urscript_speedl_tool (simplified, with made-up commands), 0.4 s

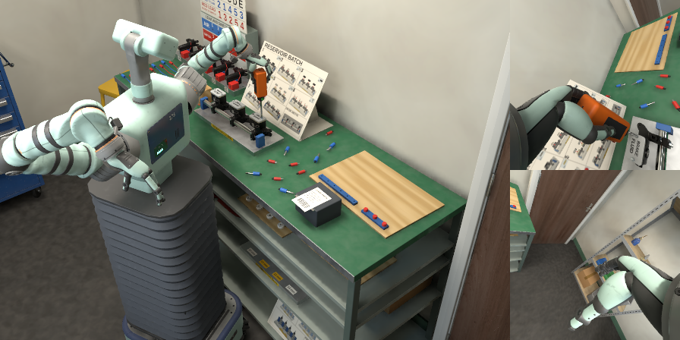R -288 780 955, 0 100 0, 88 0 -47, 81, tips 13 -10 103, 18 89 104, 3 90 105. L -22 997 1887, 0 100 -1, -100 0 -7, 35, tips 19 -14 104, 20 -64 105, 4 -60 105. Base. Camera 1284, -3 60 80, 100 4 0

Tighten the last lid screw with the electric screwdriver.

right: speedl(in_tool([0.000, 0.000, 0.000, 0.00, 0.00, 0.00]), a=5)
right: rq_move(0)
right: set_thumb([0.000, 0.000, 0.000])
right: set_index([0.000, 0.000, 0.000])
right: set_middle([0.000, 0.000, 0.000])
left: speedl(in_tool([-0.001, 0.000, 0.003, 0.00, 0.00, 0.00]), a=5)
left: rq_move(189)
left: set_thumb([0.000, 0.000, 0.000])
left: set_index([0.000, 0.000, 0.000])
left: set_middle([0.000, 0.000, 0.000])
set_base([0.000, 0.000, 0.000])
